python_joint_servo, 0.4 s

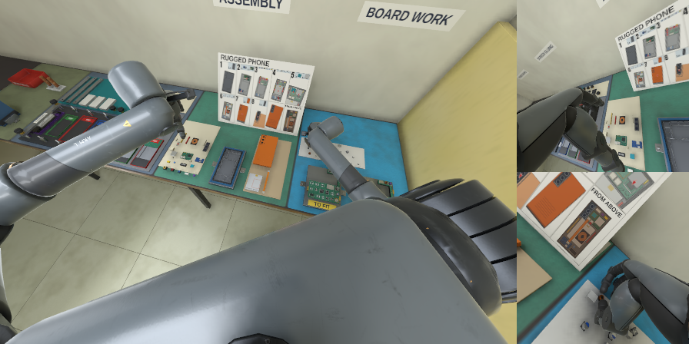R joints -1 31 -5 89 9 -54 37, 536 -448 7, -1 0 -100, 90 -43 -1, 3, tips 17 33 108, 25 60 109, 6 44 75, -13 40 67. L joints 56 52 -59 118 39 -83 74, 582 78 268, 0 0 -100, -100 0 0, 96, tips 17 13 122, 29 -106 123, 6 -107 125, -18 -107 121. Torso joints 760. Base. Camera 111 -22 676, 45 -16 -88, -34 -94 0
right.servo_j([-0.026, 0.539, -0.095, 1.560, 0.164, -0.948, 0.648])
right.gripper.move(0.003)
right.move_thumb(0.017, 0.033, 0.108)
right.move_index(0.025, 0.060, 0.109)
right.move_middle(0.006, 0.044, 0.075)
right.move_ring(-0.013, 0.040, 0.067)
left.servo_j([0.971, 0.903, -1.031, 2.064, 0.673, -1.456, 1.292])
left.gripper.move(0.096)
left.move_thumb(0.017, 0.013, 0.122)
left.move_index(0.029, -0.106, 0.123)
left.move_middle(0.006, -0.107, 0.125)
left.move_ring(-0.018, -0.107, 0.121)
torso.move(0.760)
base.move(0.000, 0.000, 0.000)

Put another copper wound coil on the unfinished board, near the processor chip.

right.servo_j([-0.025, 0.538, -0.095, 1.559, 0.165, -0.948, 0.648])
right.gripper.move(0.001)
right.move_thumb(0.017, 0.039, 0.108)
right.move_index(0.025, 0.053, 0.109)
left.servo_j([0.971, 0.903, -1.031, 2.063, 0.673, -1.456, 1.292])
